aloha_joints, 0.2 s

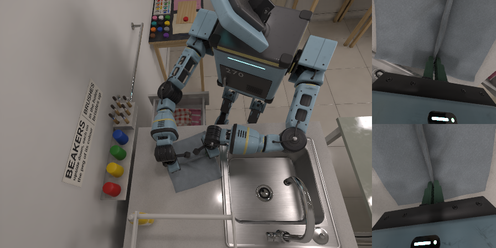R joints 84 11 -62 48 66 -95 -106, 604 -134 931, -8 8 -99, 67 74 1, 3. L joints 90 12 -88 87 72 -81 34, 479 -20 932, 11 -10 -99, -66 -75 0, 6. Torso joints 492. Base. Camera 782 149 1975, -34 -30 -89, -48 87 -11
[1.567, 0.204, -1.538, 1.516, 1.250, -1.416, 0.597, 0.05, 1.467, 0.186, -1.087, 0.832, 1.150, -1.656, -1.849, 0.03, 0.492, 0.000, 0.000, 0.000]

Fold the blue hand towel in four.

[1.581, 0.205, -1.525, 1.525, 1.267, -1.438, 0.602, 0.05, 1.480, 0.187, -1.081, 0.841, 1.156, -1.678, -1.850, 0.03, 0.492, 0.000, 0.000, 0.000]
